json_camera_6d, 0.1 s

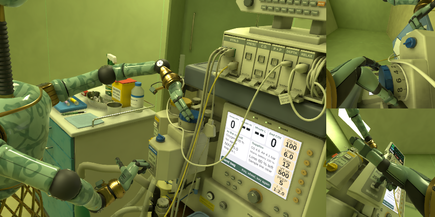R -44 194 974, 74 2 67, 33 -88 -34, 8, tips 104 15 35, 18 38 101, 4 34 54. L 84 20 994, 57 81 15, 2 -20 98, 81, tips 13 10 103, 18 -86 105, 3 -86 106. Camera 1571, 8 -93 -36
{"right": {"position": [-0.044, 0.194, 0.974], "rotation": [-0.583, -0.474, 0.660, 0.333, -0.880, -0.339], "gripper": 0.008, "thumb": [0.104, 0.015, 0.035], "index": [0.018, 0.038, 0.101], "middle": [0.004, 0.034, 0.054]}, "left": {"position": [0.084, 0.020, 0.994], "rotation": [-0.824, 0.551, 0.133, 0.023, -0.202, 0.979], "gripper": 0.081, "thumb": [0.013, 0.010, 0.103], "index": [0.018, -0.086, 0.105], "middle": [0.003, -0.086, 0.106]}}

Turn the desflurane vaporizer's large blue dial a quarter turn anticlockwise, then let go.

{"right": {"position": [-0.038, 0.192, 0.978], "rotation": [-0.580, -0.472, 0.663, 0.329, -0.881, -0.339], "gripper": 0.019, "thumb": [0.104, 0.015, 0.034], "index": [0.016, 0.060, 0.108], "middle": [0.004, 0.034, 0.054]}, "left": {"position": [0.092, 0.031, 0.999], "rotation": [-0.824, 0.551, 0.132, 0.022, -0.201, 0.979], "gripper": 0.077, "thumb": [0.013, 0.008, 0.105], "index": [0.018, -0.082, 0.105], "middle": [0.003, -0.082, 0.105]}}
